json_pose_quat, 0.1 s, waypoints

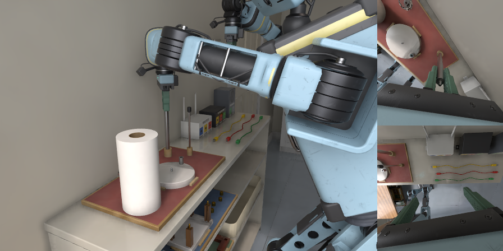R 325 -380 364, 0 0 -100, 0 -100 0, 110. L 520 -106 207, 0 0 -100, 47 -88 0, 16. Base. Camera 168 808 446, 27 -91 -30, -96 -28 -1
{"right": {"position": [0.325, -0.380, 0.364], "rotation": [0.002, -1.000, -0.001, 0.000], "gripper": 0.110}, "left": {"position": [0.520, -0.106, 0.207], "rotation": [0.001, 0.970, 0.243, 0.001], "gripper": 0.016}, "base": [0.000, 0.000, 0.000]}

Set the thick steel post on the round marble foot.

{"right": {"position": [0.323, -0.379, 0.366], "rotation": [0.000, -1.000, 0.000, 0.000]}, "left": {"position": [0.516, -0.097, 0.234], "rotation": [0.005, 0.971, 0.239, -0.004], "gripper": 0.000}}
